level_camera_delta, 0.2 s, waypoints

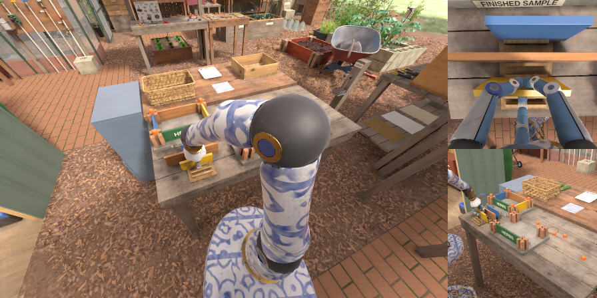R -132 568 417, -13 93 35, 98 18 -12, 7, tips 0 -6 146, 6 4 146, -19 11 146. Base. Camera 642, 0 77 64, 100 0 0

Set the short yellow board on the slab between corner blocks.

R501499499500500500493t500508496i490494494m512492494
